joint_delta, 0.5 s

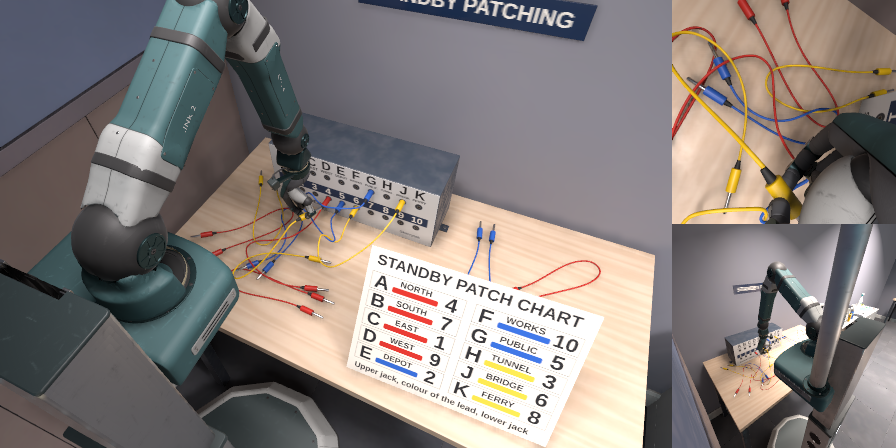R joints 2 49 114 14 -71, 463 -41 143, -18 -56 -81, 32 74 -59, 2, tips 17 34 106, 18 57 108, 7 45 62. Torso joints 792. Base. Camera -154 -431 963, 58 30 -76, 41 -91 -5

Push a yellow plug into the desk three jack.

R419661331495264498t504522486i504481487m500500500 B500500500
